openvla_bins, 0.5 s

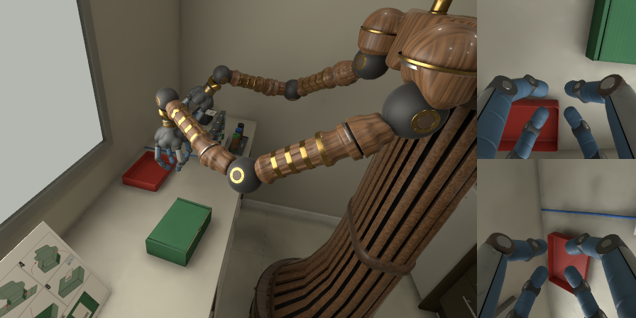R -257 -214 1328, -65 56 51, 38 83 -42, 41, tips 0 -31 179, 30 0 179, 0 30 179, -31 0 179. L -263 21 1113, -3 84 55, 55 47 -69, 40, tips 0 30 179, 29 0 178, 0 -30 179, -29 0 179. Base. Camera 846, 12 -82 -56

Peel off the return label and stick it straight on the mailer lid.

137 92 213 130 126 137 54 128 128 128 128 128 128 128 128 128 128 128 128 128 128 128 128 128 128 52 128 128 128 128 128 128 128 128 128 128 128 128 128 128 128
